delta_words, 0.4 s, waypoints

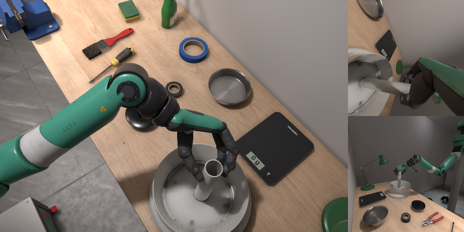R 103 608 201, 26 65 -71, 94 0 35, 33, tips 21 28 153, 30 81 155, 5 80 154. Camera 837, 3 87 49, 100 -3 0

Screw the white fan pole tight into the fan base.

R right 1 up 1 away 1 tipnear 1 cw 18 tipright 1 close 14t504532490i500475492m501490496
